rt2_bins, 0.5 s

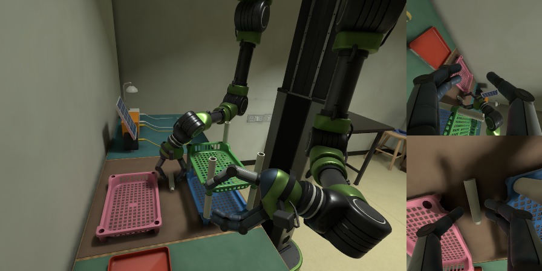R 500 -76 39, 1 3 -100, -92 40 0, 38, tips 0 -28 145, 12 27 146, -12 27 147. L 564 307 261, 73 -59 -35, 9 -42 90, 45, tips 0 31 145, 12 -31 146, -12 -31 146. Base. Camera 752 547 538, -48 -77 -42, -87 50 7

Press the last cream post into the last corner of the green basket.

0 128 128 116 128 128 128 209 128 133 128 128 122 128 128 122 128 128 128 128 128 128 128 163 128 128 128 128 128 128 128 128 128 128 128 128
